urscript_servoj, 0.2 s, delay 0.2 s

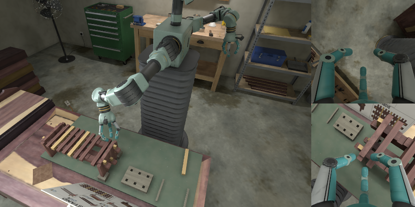R joints 122 93 93 111 -30 -109 -1, -129 -589 183, 37 -38 -85, -93 -16 -33, 39, tips 0 -29 147, 25 14 147, -18 16 144. L joints 101 59 -81 138 -124 113 -56, 385 238 425, 26 -5 -97, -14 -99 2, 59, tips 0 37 146, 33 -19 147, -33 -19 147. Torso joints 485. Base. Camera 293 -1054 969, -25 70 -67, 93 36 3
servoj([2.1219, 1.6159, 1.6238, 1.9341, -0.5291, -1.8997, -0.0156]) # right
rq_move(185) # right
set_thumb([0.000, -0.029, 0.147]) # right
set_index([0.025, 0.014, 0.147]) # right
set_middle([-0.018, 0.016, 0.144]) # right
servoj([1.7605, 1.0379, -1.4144, 2.4008, -2.1577, 1.9675, -0.9844]) # left
rq_move(149) # left
set_thumb([0.000, 0.037, 0.146]) # left
set_index([0.033, -0.019, 0.147]) # left
set_middle([-0.033, -0.019, 0.147]) # left
set_torso([0.485])
set_base([0.000, 0.000, 0.0000])

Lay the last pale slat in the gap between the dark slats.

servoj([2.1024, 1.3371, 1.8273, 2.2230, -0.5695, -1.5739, -0.2315]) # right
rq_move(180) # right
set_thumb([0.000, -0.030, 0.147]) # right
set_index([0.025, 0.014, 0.146]) # right
set_middle([-0.025, 0.015, 0.146]) # right
servoj([1.7608, 1.0375, -1.4147, 2.3990, -2.1574, 1.9673, -0.9856]) # left
rq_move(148) # left
set_thumb([0.000, 0.038, 0.146]) # left
set_base([0.000, 0.000, -0.0001])
